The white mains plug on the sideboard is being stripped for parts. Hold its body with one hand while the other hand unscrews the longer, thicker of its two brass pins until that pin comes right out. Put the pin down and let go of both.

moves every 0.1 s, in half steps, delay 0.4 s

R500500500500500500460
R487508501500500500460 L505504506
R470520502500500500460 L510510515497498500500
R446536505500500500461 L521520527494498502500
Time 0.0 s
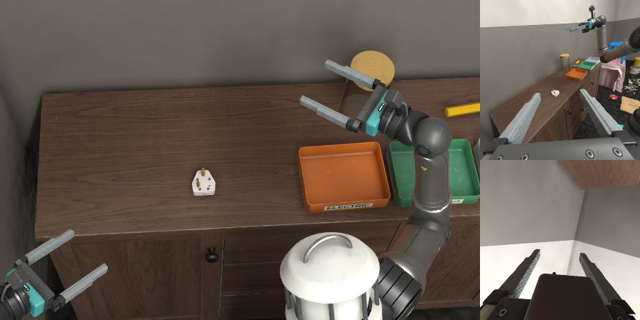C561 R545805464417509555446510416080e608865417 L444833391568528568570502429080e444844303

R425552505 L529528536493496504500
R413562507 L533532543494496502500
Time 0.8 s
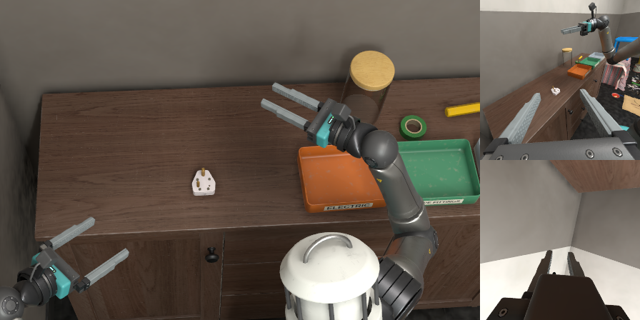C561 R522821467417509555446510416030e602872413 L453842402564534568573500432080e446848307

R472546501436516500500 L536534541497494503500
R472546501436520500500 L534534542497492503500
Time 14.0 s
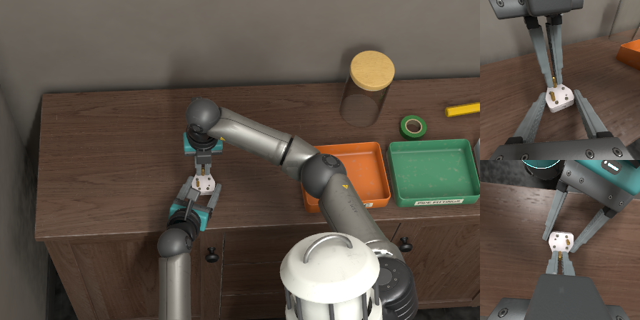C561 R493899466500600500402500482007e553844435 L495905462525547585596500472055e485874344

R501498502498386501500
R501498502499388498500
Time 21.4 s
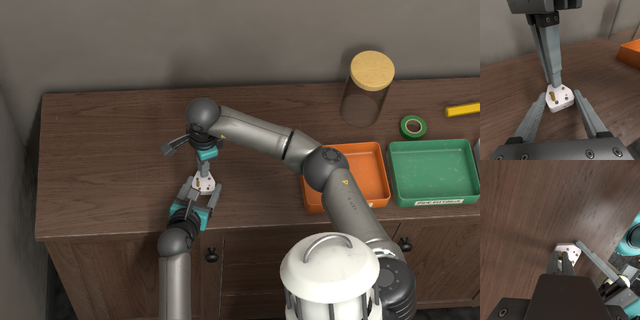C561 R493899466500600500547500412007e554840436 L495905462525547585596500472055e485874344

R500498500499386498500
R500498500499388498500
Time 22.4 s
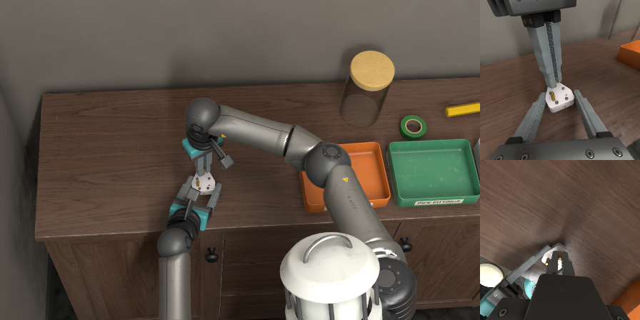C561 R493898466500600500585500553007e554837437 L495904462525547585596500472055e485874344

hold
hold
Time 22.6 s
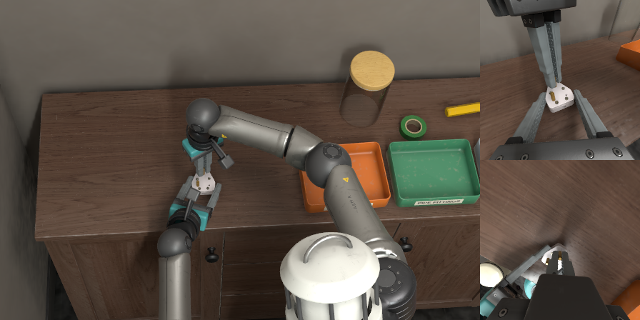C561 R493898466500600501585500553007e554837437 L495904462525547585596500472055e485874344

R500502500500508500500
R500502500500542500500
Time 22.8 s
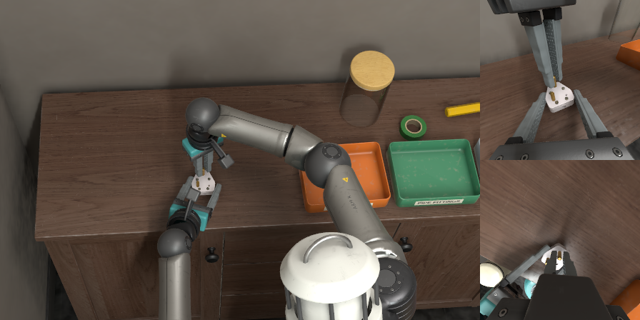C561 R493898466500600500585500553016e554837437 L495905462525547585596500472055e485874344

R500500500500582500500
R500500500500604500500
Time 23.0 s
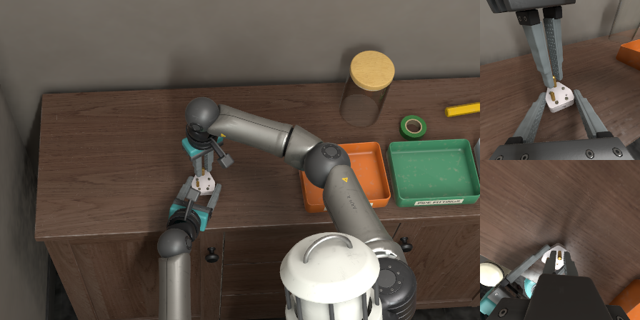C561 R493898466500600500585500553015e554837437 L495905462525547585596500472055e485874344

R500500500500610500500e500512497
R500500500500612500500
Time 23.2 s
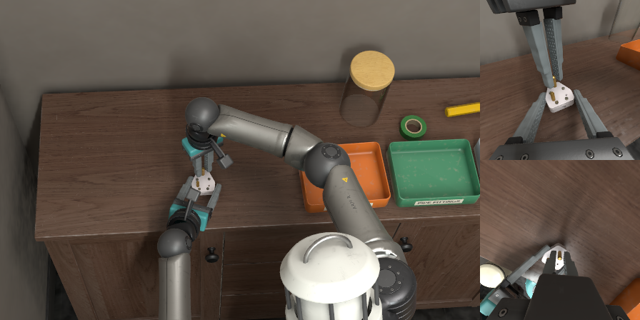C561 R493898466500600500588500548015e554837437 L495905462525547585596500472055e485874344

R500502500502614499500
R500500500502614499500
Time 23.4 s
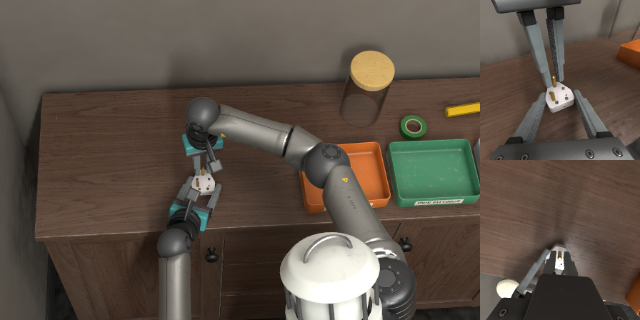C561 R493898466500600500599500516015e554837437 L495905462525547585596500472055e485874344

R500502500500614500500
R500502500500614500500
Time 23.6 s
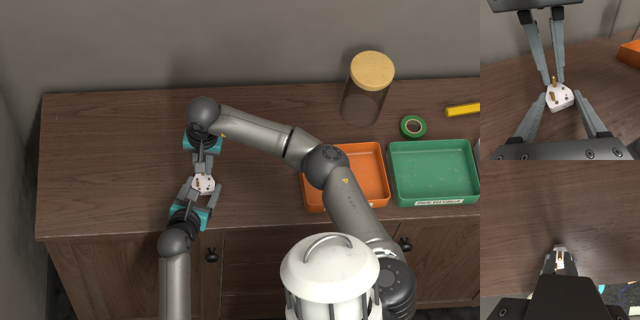C561 R493898466500600500597500475015e554838437 L495905462525547585596500472055e485874344

R500500500500612500500
R500500500502612499500
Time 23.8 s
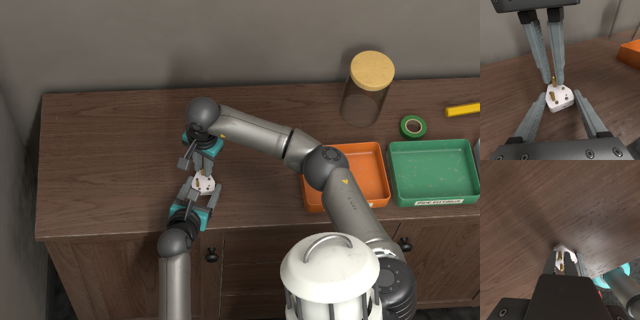C561 R493898466500600500578500438015e553839436 L495905462525547585596500472055e485874344

R500500500502614499500
R500500500500614500500
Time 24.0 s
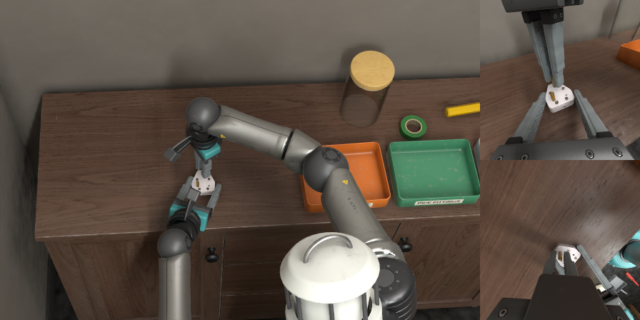C561 R493898466500600500546500411015e553840436 L495905462525547585596500472055e485874344

R500500500500614500500
R500500500502612499500
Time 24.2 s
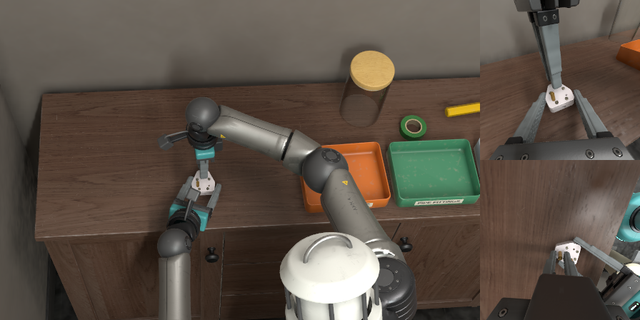C561 R493898466500600500507500400015e553840436 L495905462525547585596500472055e485874344

R500502500502612499500
R500500500500614500500
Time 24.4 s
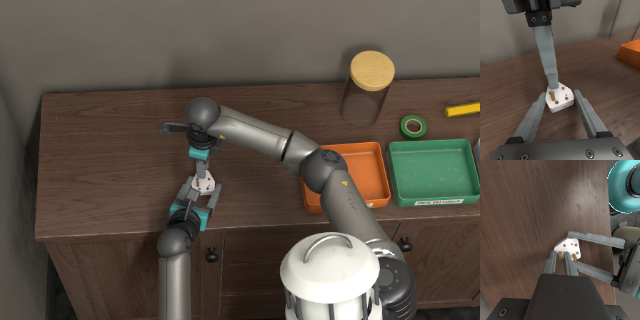C561 R493898466500600500465500406015e553841436 L495905462525547585596500472055e485874344

R500500500500614500500e498514494
R500500500502614499500
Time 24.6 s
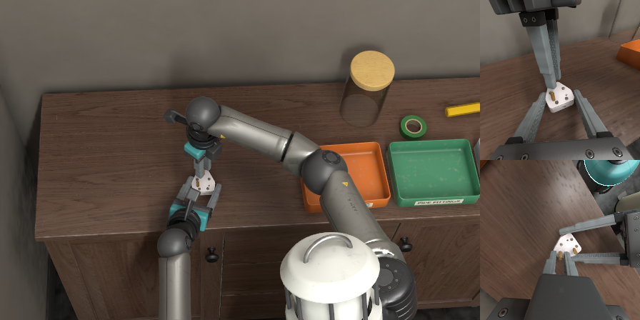C561 R493898466500600500430500428015e553842435 L495905462525547585596500472055e485874344

R500502500502612499500
R500502500502612499500
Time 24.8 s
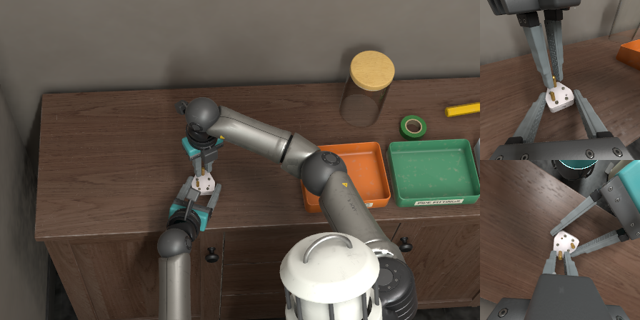C561 R493898466500600500407500462015e553842435 L495905462525547585596500472055e485874344

R500500500500614500500
R500500500500614500500
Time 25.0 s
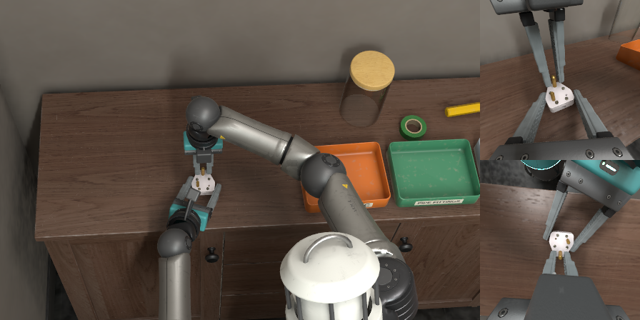C561 R493898466500600500400500503015e553844435 L495905462525547585596500472055e485874344

R500500500500612500500
R499500498502610499500
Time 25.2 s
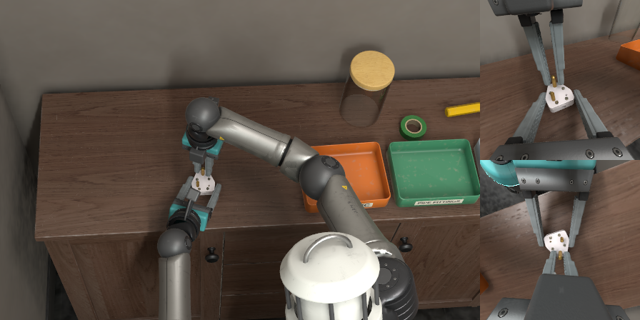C561 R493898466500600500410500543015e552845434 L495905462525547585596500472055e485874344

R500500500502600499500
R500500500500562500500
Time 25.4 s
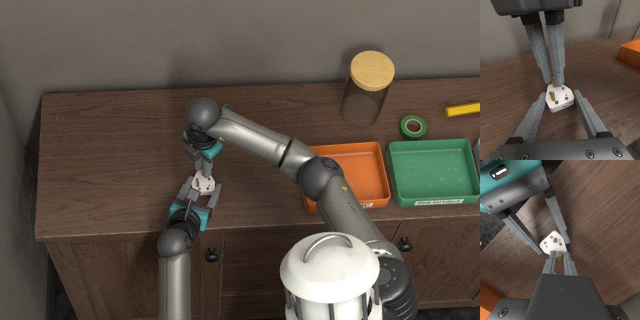C561 R493898467500600500435500576015e552846434 L495905462525547585596500472055e485874344

hold
hold
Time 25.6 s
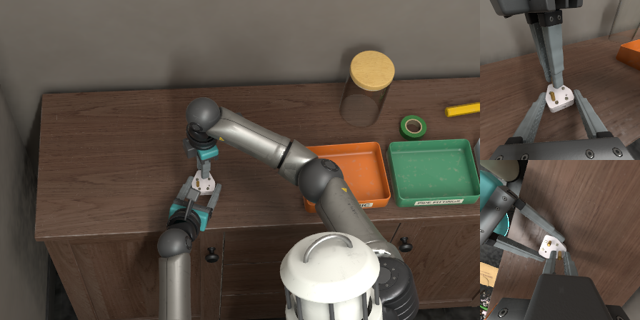C561 R493898466500600500471500596015e552847433 L495905462525547585596500472055e485874344

R500500500500500500485
hold
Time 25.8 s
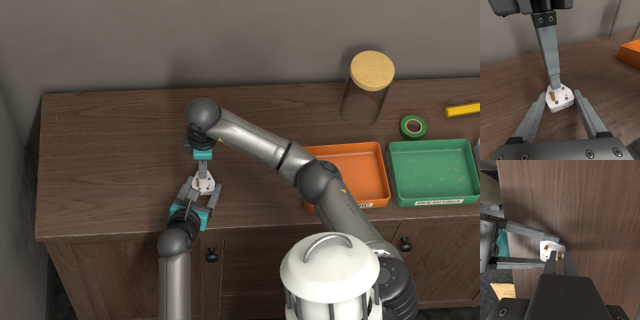C561 R493898466500600500504500600015e551848433 L495905462525547585596500472055e485874344

hold
hold
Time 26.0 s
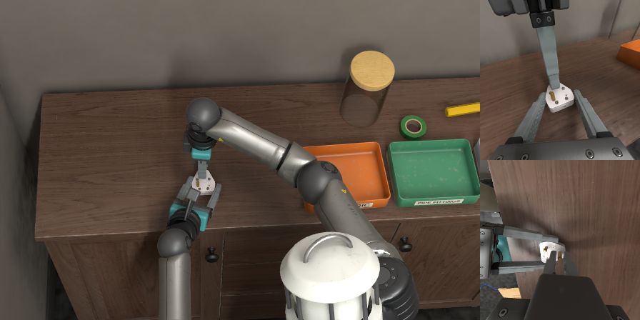C561 R493898466500600500508500600015e551848433 L495905462525547585596500472055e485874344

R500500500500492500500
R500500500500458500500
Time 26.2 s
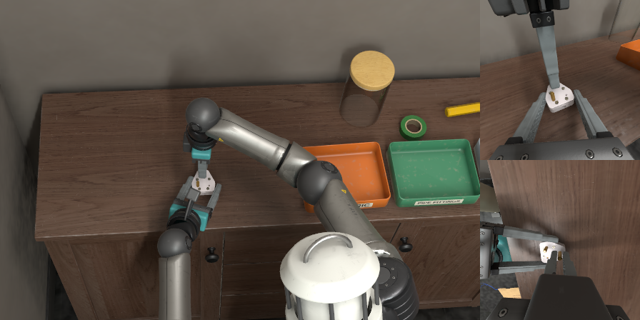C561 R493898466500600500508500600008e551848433 L495905462525547585596500472055e485874344

R500500500500418500500
R501500502500396500500
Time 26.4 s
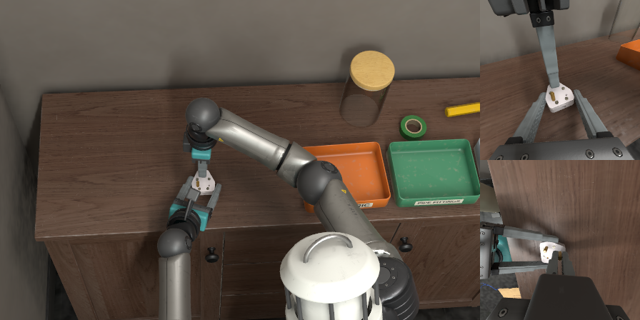C561 R493898466500600500508500600007e551848433 L495905462525547585596500472055e485874344

R501500502500390500500
R501500502500388500500
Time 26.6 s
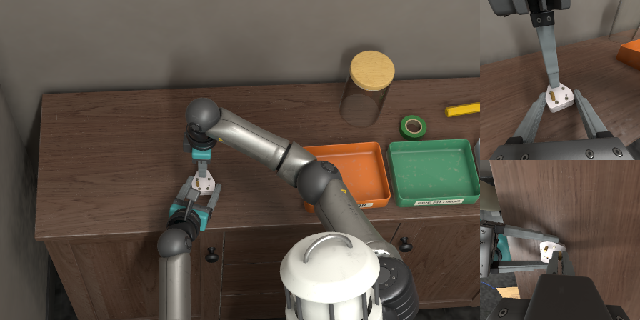C561 R493898466500600500503500600007e551848433 L495905462525547585596500472055e485874344

R500500500500386500500
R500500500500386500500
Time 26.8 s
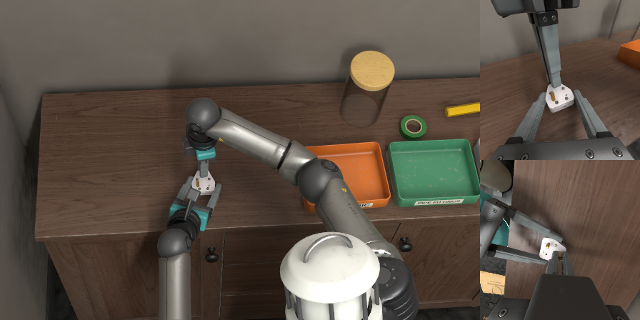C561 R493898466500600500468500595007e551847433 L495905462525547585596500472055e485874344

R500500500500388500500
R500500500500388500500
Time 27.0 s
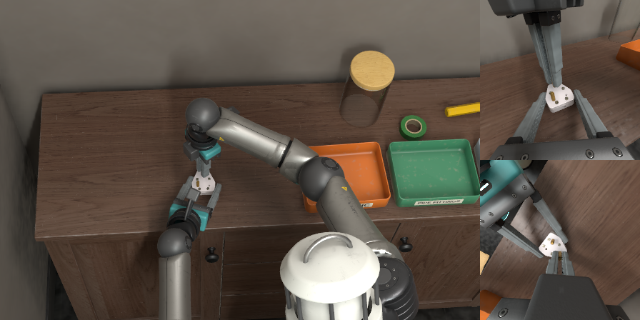C561 R493898466500600500433500574007e552846434 L495905462525547585596500472055e485874344

R500500500500386500500
R500500500500386500500
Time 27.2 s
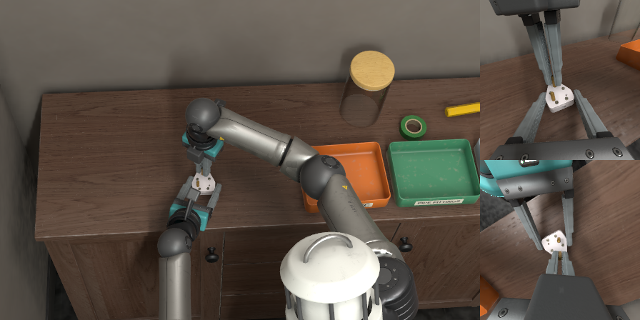C561 R493898466500600500409500541007e552845434 L495905462525547585596500472055e485874344

R500498500499386498500
R500498500499386498500e497498500
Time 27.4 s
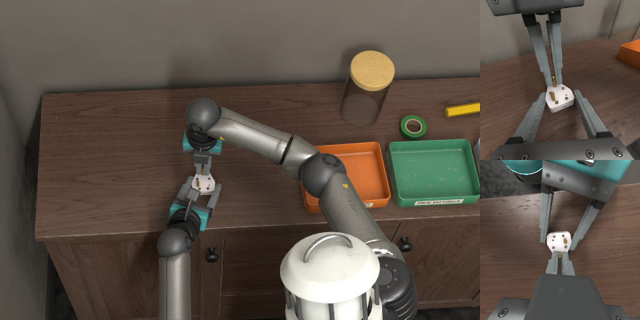C561 R493898466500600500400500501007e553844435 L495905462525547585596500472055e485874344

R500498500498388501500
R500500500498388501500
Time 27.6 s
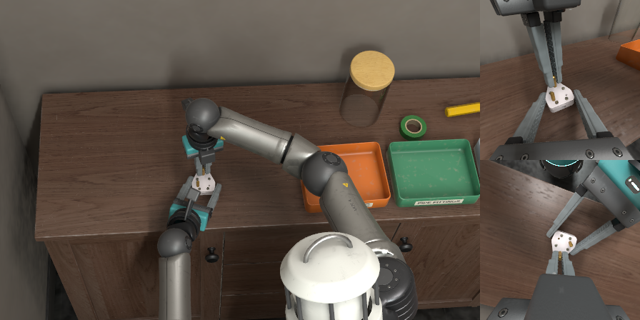C561 R493898466500600500408500460007e553843435 L495905462525547585596500472055e485874344

R500498500500386500500
R500498500500386500500
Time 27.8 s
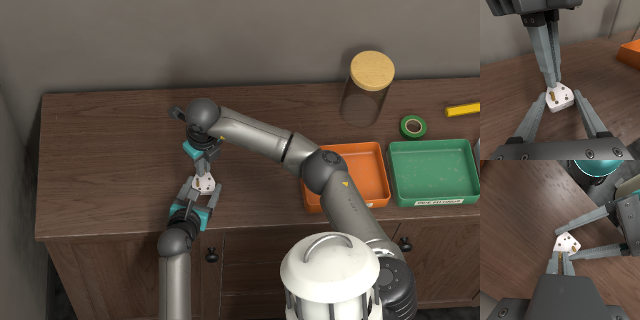C561 R493898466501600500433501426007e553842435 L495904462525547585596500472055e485874344

R500498500498386501500
R500498500498388501500
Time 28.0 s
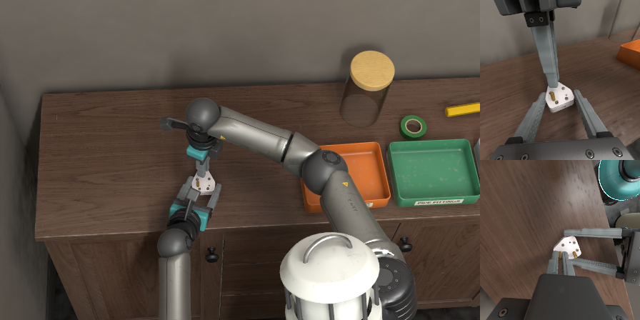C561 R493898466500600500468500405007e553842436 L495905462525547585596500472055e485874344

R500498500500388500500
R500498500500386500500
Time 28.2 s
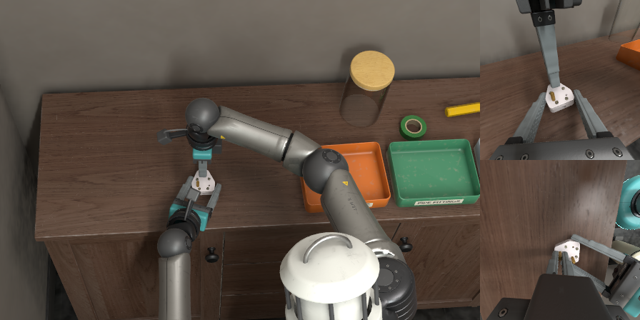C561 R493898466500600500509500400007e553841436 L495904462525547585596500472055e485874344

R500498500500386500500
R500498500500386500500
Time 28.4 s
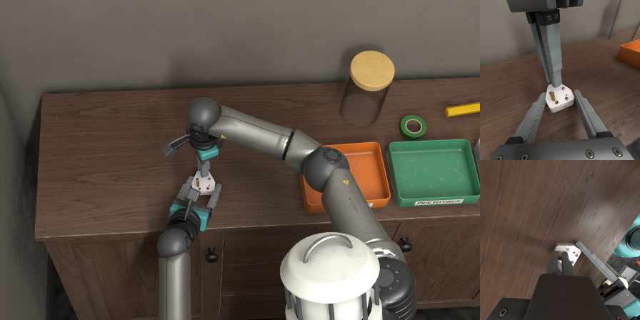C561 R493898466500600500549500413007e554840436 L495904462525547585596500472055e485874344

R500498500500388500500
R500500500499390498500
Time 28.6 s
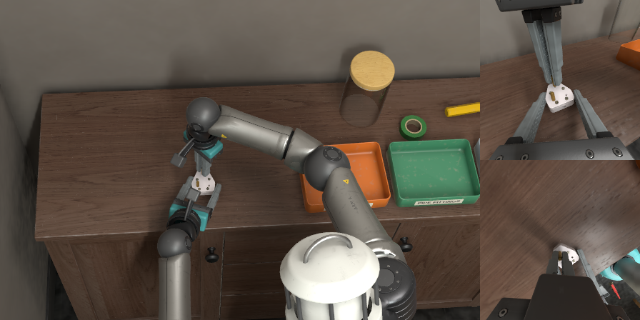C561 R493898466500600500580500440007e554839436 L495905462525547585596500472055e485874344

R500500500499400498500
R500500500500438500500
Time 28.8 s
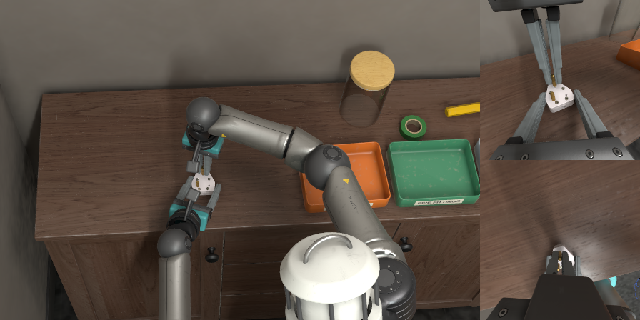C561 R493898466500600500597500477007e554839437 L495905462525547585596500472055e485874344

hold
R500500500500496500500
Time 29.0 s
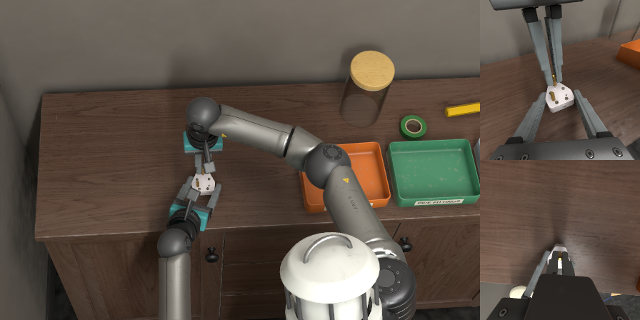C561 R493897466500600500598500518007e554838437 L495905462525547585596500472055e485874344

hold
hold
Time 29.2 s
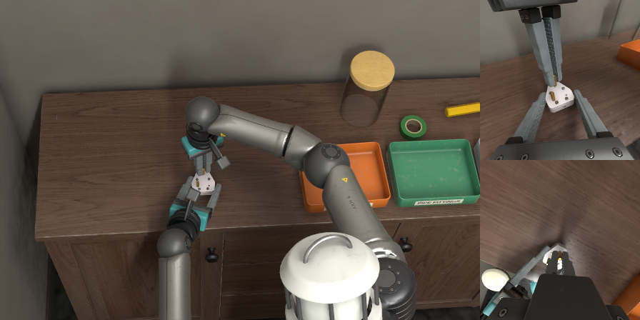C561 R493898466500600500587500550008e554837437 L495905462525547585596500472055e485874344

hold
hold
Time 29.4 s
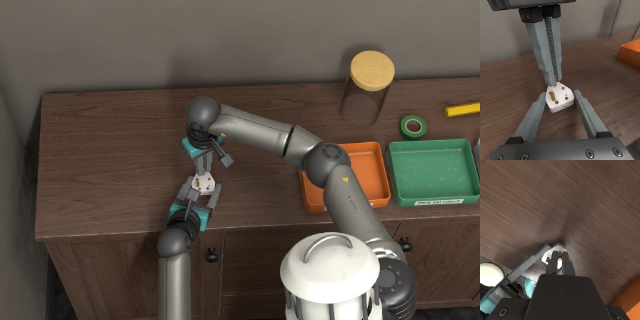C561 R493897466500600500585500553008e554837437 L495905462525547585596500472055e485874344

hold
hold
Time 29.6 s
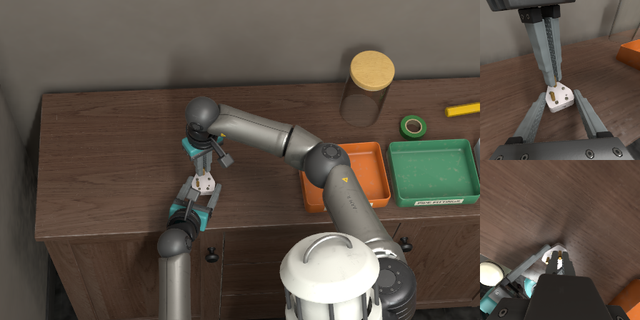C561 R493898466500600500584500554008e554837437 L495905462525547585596500472055e485874344

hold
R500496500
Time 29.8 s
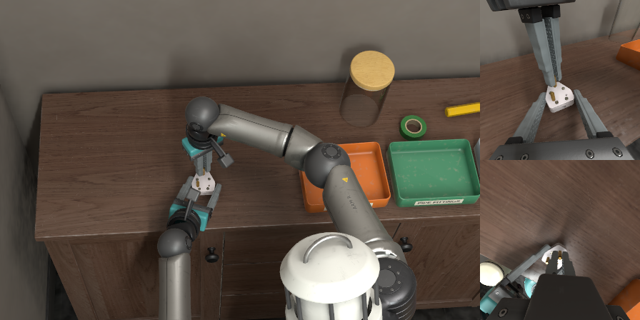C561 R493898466500600500585500553008e554837437 L495905462525547585596500472055e485874344

R500494500
R500494500
hold
